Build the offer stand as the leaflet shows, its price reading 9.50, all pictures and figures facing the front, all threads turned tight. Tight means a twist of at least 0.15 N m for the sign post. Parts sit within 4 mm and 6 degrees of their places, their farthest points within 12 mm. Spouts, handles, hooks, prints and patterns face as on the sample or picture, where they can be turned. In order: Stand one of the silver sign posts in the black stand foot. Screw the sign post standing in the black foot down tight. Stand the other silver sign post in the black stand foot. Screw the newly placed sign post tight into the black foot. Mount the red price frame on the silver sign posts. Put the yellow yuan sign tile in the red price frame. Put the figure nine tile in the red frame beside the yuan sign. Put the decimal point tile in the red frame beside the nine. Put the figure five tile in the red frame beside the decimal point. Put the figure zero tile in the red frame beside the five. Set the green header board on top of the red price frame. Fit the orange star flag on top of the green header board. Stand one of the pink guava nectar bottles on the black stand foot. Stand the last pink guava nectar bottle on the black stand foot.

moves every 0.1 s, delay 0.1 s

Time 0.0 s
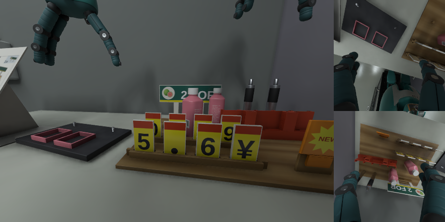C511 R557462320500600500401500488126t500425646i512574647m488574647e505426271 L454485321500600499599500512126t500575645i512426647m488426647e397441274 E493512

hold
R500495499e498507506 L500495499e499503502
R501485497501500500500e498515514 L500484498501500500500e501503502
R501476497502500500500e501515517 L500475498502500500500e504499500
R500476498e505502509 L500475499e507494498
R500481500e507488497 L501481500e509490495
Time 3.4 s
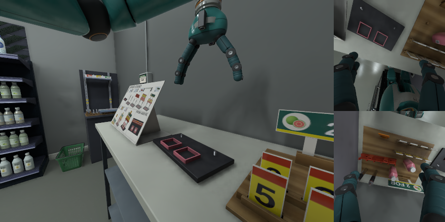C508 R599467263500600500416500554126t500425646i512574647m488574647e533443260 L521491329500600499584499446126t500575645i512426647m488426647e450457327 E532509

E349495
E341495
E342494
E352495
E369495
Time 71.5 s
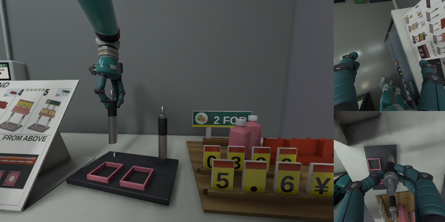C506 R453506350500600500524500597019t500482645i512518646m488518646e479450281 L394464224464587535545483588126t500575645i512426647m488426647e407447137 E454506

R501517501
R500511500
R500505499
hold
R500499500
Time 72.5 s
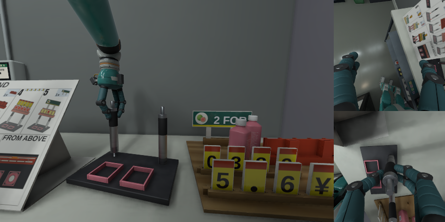C506 R454514351500600499524501597019t500482646i512518646m488518646e478453282 L394464224464587535545483588126t500575645i512426647m488426647e407447137 E454506

R500505500
R499505500
R500505500
R500505500
R501505500
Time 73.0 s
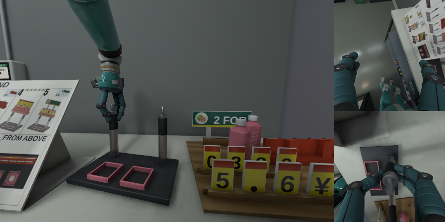C506 R453517351499600498524502597019t500482646i512518646m488518646e478455282 L394464224464587535545483588126t500575645i512426647m488426647e408447137 E454506

R500499500
R501499500
hold
hold
hold
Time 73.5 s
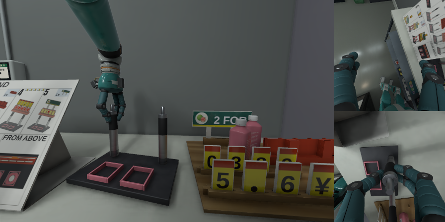C506 R453517351500600498524502597019t500482646i512518646m488518646e478455282 L394464224464587535545483588126t500575645i512426647m488426647e408447137 E454506

hold
R501499499501524499500
R500500499502548499500t500516493i500489496m500487496
R500500500501557499500i500488496
R501500500500559499500
R501500500500558499500m500486495
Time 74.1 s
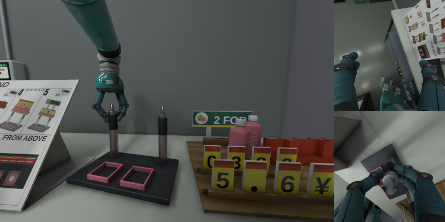C506 R453517351500600500572500569019t500483645i512518646m488518646e477457281 L394464224464587535545483588126t500575645i512426647m488426647e408447137 E454506

R501500500500558499500
R501500500500559500500
R501500499500559500500
R501500499499559499500e500502500
R501500499499559499500
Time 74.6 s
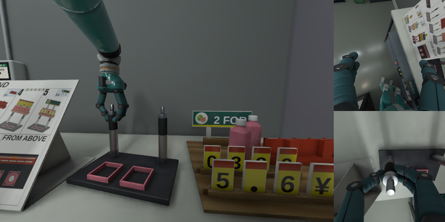C506 R453517351500600500595500469019t500482645i512517646m488518646e477460281 L394464224464587535545483588126t500575645i512426647m488426647e408447137 E454506

R501500499500558500500
R501500499500559500500
R501500499499558499500
R501500499499558499500
R501500498500558500500e499501499
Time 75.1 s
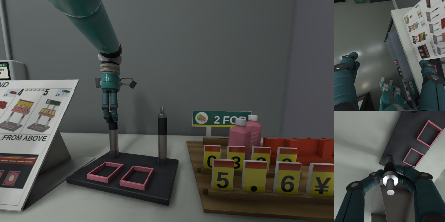C506 R453517352500600500516500401018t500482645i512517646m488518646e476462281 L394464224464587535545483588126t500575645i512426647m488426647e407447137 E454506

R501500498500558500500
R501500498499558500500
R500500498499558500500
R500500498499557500500
R500500499499558500500
